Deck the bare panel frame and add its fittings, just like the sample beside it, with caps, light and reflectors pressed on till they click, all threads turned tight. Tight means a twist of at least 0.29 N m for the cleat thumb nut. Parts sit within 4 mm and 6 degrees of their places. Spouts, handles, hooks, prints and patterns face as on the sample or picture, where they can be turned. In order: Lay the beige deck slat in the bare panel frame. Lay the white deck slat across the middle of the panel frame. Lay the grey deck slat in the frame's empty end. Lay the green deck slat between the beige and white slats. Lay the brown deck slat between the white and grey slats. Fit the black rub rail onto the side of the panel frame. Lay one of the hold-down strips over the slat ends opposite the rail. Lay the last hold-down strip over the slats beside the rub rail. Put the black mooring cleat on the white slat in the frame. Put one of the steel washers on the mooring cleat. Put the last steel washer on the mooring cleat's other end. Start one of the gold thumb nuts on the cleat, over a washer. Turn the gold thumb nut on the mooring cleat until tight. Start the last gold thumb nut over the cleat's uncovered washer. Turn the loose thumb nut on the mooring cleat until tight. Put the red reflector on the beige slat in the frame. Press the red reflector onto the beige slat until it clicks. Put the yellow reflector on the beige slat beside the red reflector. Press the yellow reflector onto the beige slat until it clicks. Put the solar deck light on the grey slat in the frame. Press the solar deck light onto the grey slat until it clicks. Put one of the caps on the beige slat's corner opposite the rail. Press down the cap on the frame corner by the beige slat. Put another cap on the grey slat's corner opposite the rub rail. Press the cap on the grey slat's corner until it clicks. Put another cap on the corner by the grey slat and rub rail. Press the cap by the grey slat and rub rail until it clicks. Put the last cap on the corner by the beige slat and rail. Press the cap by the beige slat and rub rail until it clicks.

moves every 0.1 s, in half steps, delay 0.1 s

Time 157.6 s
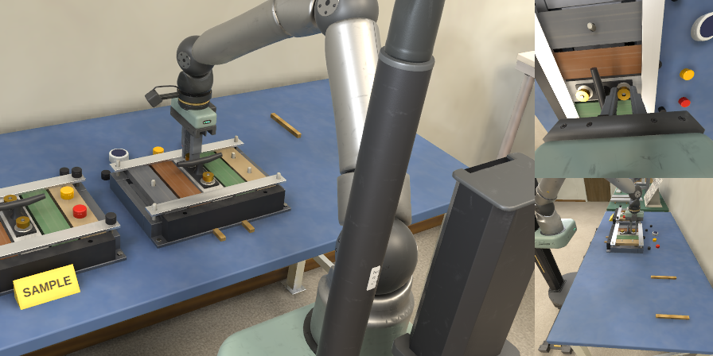C531 R480684567501600500462500593022e538579515

R502500499499602498500
R502500499500604500500
R502500499500604500500
R502500499499604498500
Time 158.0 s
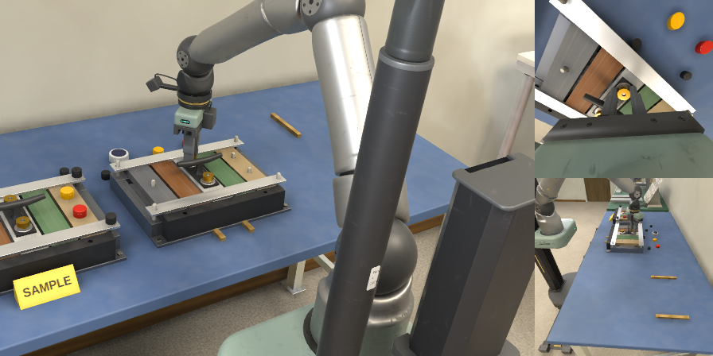C531 R480684567500600500539500592022e532576511

R502500499499604498500
R502500499500604500500
R502500499500602500500e481496487
R502500499500604500500
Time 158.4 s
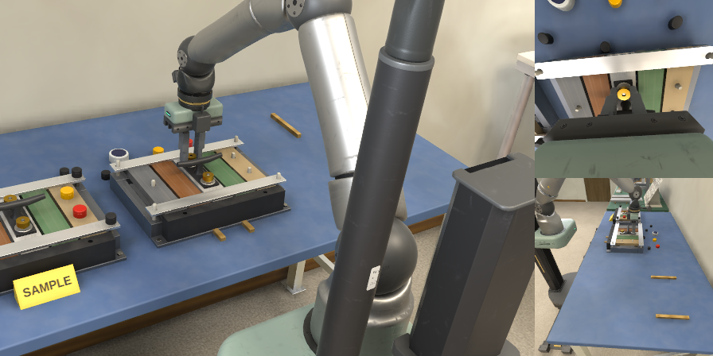C531 R480684567500600499593500537021e526575507

R502500499500604500500
R502500499498604501500
R500500500498604501500
R500498500500604500500
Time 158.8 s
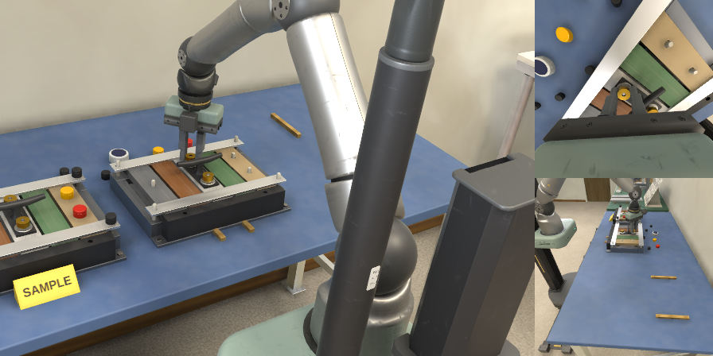C531 R480684567499600499591501459021e521575503

R500498500500602500500
R500498500500602500500
R500498500500604500500
R500498500500604500500
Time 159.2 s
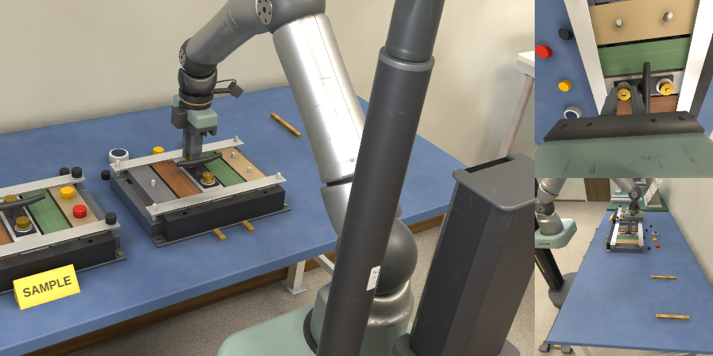C531 R480684567499600500536500407021e515575499

R500498500500604500500
R500498500500604500500
R500498500500602500500e475506486
R500498500500596500510
